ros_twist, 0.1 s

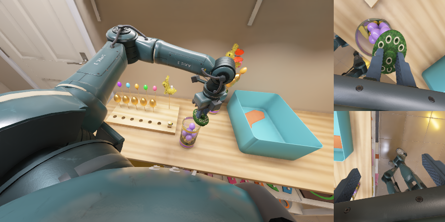R 409 -377 484, -1 0 -100, -70 -72 1, 110. L 444 124 244, 6 10 -99, 87 -50 0, 22. Base. Head 37 46. Camera 93 49 599, 56 42 -72, 60 -80 0

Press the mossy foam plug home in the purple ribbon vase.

right_twist: {linear: {x: 0.000, y: 0.000, z: 0.000}, angular: {x: 0.00, y: 0.00, z: 0.00}}
right_gripper: {position: 0.110}
left_twist: {linear: {x: -0.062, y: 0.062, z: -0.040}, angular: {x: 0.13, y: -0.08, z: -0.01}}
left_gripper: {position: 0.015}
cmd_vel: {linear: {x: 0.000, y: 0.000}, angular: {z: 0.00}}
head: {pan: 0.00, tilt: 0.00}
